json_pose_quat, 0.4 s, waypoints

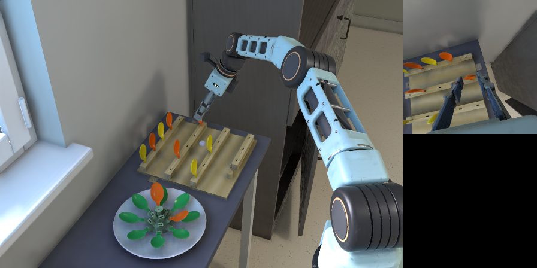R 563 -545 85, 41 0 -91, 0 -100 0, 40. Base. Camera 81 586 968, 31 -72 -62, -92 -39 0
{"arm": {"position": [0.563, -0.545, 0.085], "rotation": [0.001, -0.978, 0.001, -0.211], "gripper": 0.040}, "base": [0.000, 0.000, 0.000]}

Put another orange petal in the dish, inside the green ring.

{"arm": {"position": [0.568, -0.545, 0.073], "rotation": [-0.002, -0.979, 0.003, -0.205]}}
